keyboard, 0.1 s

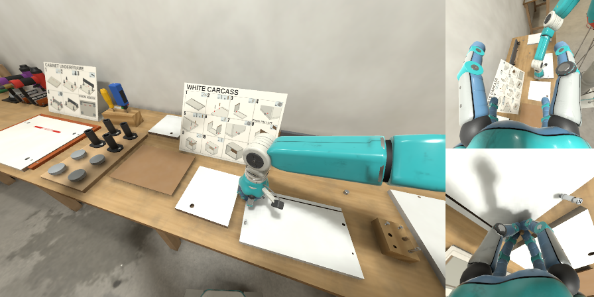R 89 449 253, 0 100 1, -97 0 24, 1, tips 0 -4 122, 8 0 122, 0 10 123, -5 0 122. L -179 -122 295, 88 47 6, 25 -35 -90, 126, tips 0 73 123, 73 0 123, 0 -73 123, -73 0 123. Base. Head 2 42. Camera 481, 0 67 74, 100 0 0

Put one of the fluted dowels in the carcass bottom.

R> f2 x1
